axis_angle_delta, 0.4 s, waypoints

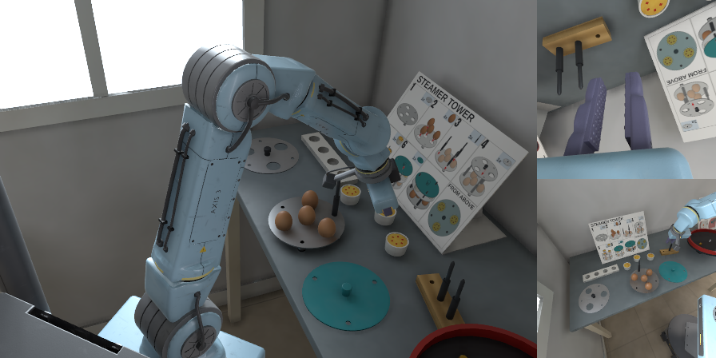R 457 -241 211, 26 -30 -92, 87 48 9, 19. Base. Camera -368 -338 862, 73 31 -60, 41 -91 2

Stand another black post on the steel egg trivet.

position: -1.4 0.9 -0.4; rotation: 0.68 0.62 -0.41 4.7
base: 0.0 0.0 0.0
